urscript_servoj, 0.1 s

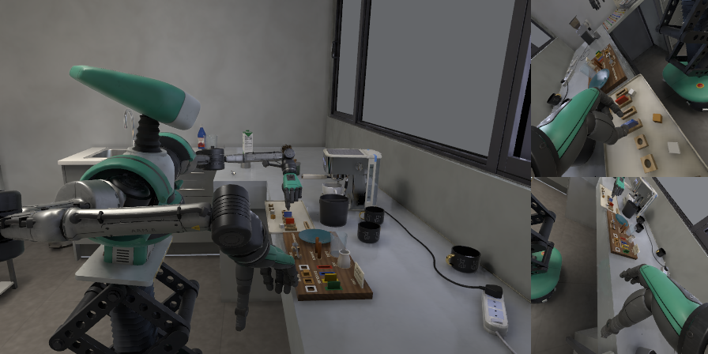R joints 70 116 -57 113 136 -74 -63, 330 -423 1041, 0 0 -100, 51 86 0, 96, tips 15 -12 123, 21 106 124, 4 106 125, -13 107 122, -28 104 102. L joints 71 66 -60 63 119 -93 -93, 492 423 913, 0 -8 -100, -3 100 -8, 8, tips 15 -31 124, 16 -63 126, 6 -44 74, -10 -41 66, -21 -39 59. Torso joints 236. Base. Camera 306 -933 1395, 6 97 -25, 100 -6 1
servoj([1.2201, 2.0248, -0.9995, 1.9697, 2.3770, -1.2894, -1.1022]) # right
rq_move(0) # right
set_thumb([0.015, -0.012, 0.123]) # right
set_index([0.021, 0.106, 0.124]) # right
set_middle([0.004, 0.106, 0.125]) # right
set_ring([-0.013, 0.107, 0.122]) # right
set_little([-0.028, 0.104, 0.102]) # right
servoj([1.2427, 1.1566, -1.0453, 1.0969, 2.0855, -1.6295, -1.6257]) # left
rq_move(235) # left
set_thumb([0.015, -0.031, 0.124]) # left
set_index([0.016, -0.063, 0.126]) # left
set_middle([0.006, -0.044, 0.074]) # left
set_ring([-0.010, -0.041, 0.066]) # left
set_little([-0.021, -0.039, 0.059]) # left
set_torso([0.236])
set_base([0.000, 0.000, 0.0000])

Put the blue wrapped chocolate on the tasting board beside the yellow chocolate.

servoj([1.2322, 1.1524, -1.0472, 1.0917, 2.0837, -1.6197, -1.6349]) # left
rq_move(234) # left
set_index([0.015, -0.063, 0.126]) # left
set_base([0.000, 0.000, -0.0001])
